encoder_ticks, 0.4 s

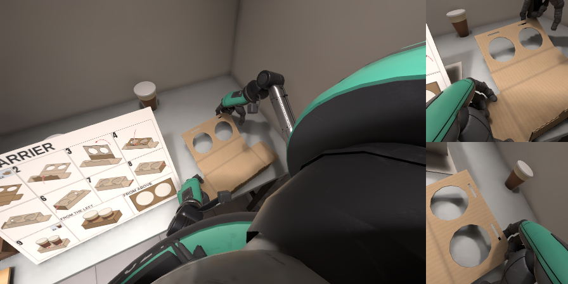R joints -1 16 26 105 44 -85 -49, 402 -376 68, -3 -2 -100, 86 51 -4, 47, tips 15 4 123, 15 89 124, 6 43 74, -10 40 66, -21 39 59. L joints -6 11 -61 110 -22 -56 69, 235 -151 15, -7 -45 -89, -99 13 1, 46, tips 16 -4 123, 16 -87 124, 6 -43 75, -10 -40 66, -21 -39 60. Torso joints 329. Base. Head -36 54. Camera 77 -42 593, 44 -35 -83, -59 -81 3
2032,2232,2349,3243,2545,1082,1493,47,15,4,123,15,89,124,6,43,74,-10,40,66,-21,39,59,1974,2173,1352,3295,1798,1416,2828,46,16,-4,123,16,-87,124,6,-43,75,-10,-40,66,-21,-39,60,329,0,0,2048,1639,2663

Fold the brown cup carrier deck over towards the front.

1974,2219,2404,3352,2573,1021,1509,47,15,4,123,15,89,124,6,43,75,-10,40,65,-21,39,59,1978,2167,1352,3274,1804,1416,2826,49,15,-4,123,14,-94,124,6,-44,75,-10,-40,66,-21,-39,60,328,0,0,2048,1639,2663
